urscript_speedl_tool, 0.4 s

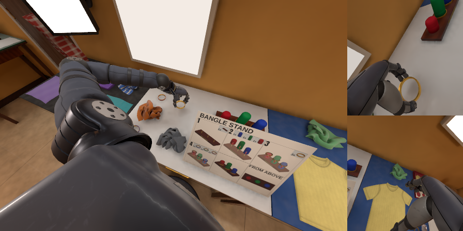R 565 252 5, 0 100 0, 71 0 71, 96, tips 15 -12 123, 21 106 124, 4 106 125, -13 107 122, -28 104 102. L 43 540 470, 0 100 -1, -86 -1 -51, 54, tips 15 -11 125, 23 -80 125, 6 -79 125, -10 -42 56, -22 -42 51. Base. Head 45 55. Camera 1434, 0 82 57, 100 0 0

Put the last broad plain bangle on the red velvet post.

speedl(in_tool([0.000, 0.000, 0.000, 0.00, 0.00, 0.00]), a=5) # right
rq_move(0) # right
set_thumb([0.000, 0.000, 0.000]) # right
set_index([0.000, 0.000, 0.000]) # right
set_middle([0.000, 0.000, 0.000]) # right
set_ring([0.000, 0.000, 0.000]) # right
set_little([0.000, 0.000, 0.000]) # right
speedl(in_tool([0.061, -0.155, -0.017, -0.01, -0.01, 0.23]), a=5) # left
rq_move(152) # left
set_thumb([0.000, 0.000, 0.000]) # left
set_index([0.000, 0.000, 0.000]) # left
set_middle([0.000, -0.001, 0.003]) # left
set_ring([0.000, 0.000, 0.000]) # left
set_little([0.000, 0.000, 0.000]) # left
set_base([0.000, 0.000, 0.000])
set_head([0.00, 0.00])
